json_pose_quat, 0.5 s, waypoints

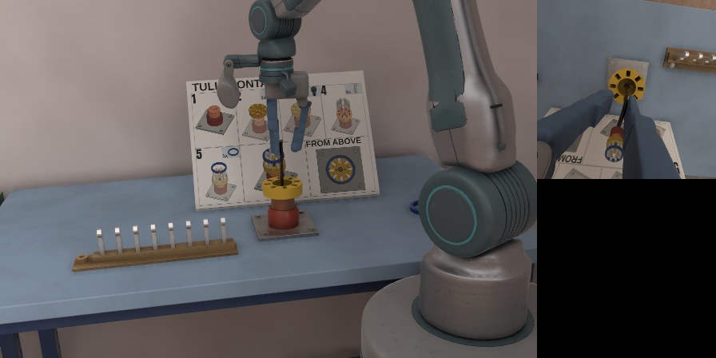R 441 209 165, -1 0 -100, 19 98 0, 22. Camera -712 408 491, 94 -14 -32, -16 -99 -4
{"arm": {"position": [0.441, 0.209, 0.165], "rotation": [0.003, -0.094, -0.996, -0.001], "gripper": 0.022}}

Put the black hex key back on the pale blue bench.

{"arm": {"gripper": 0.003}}
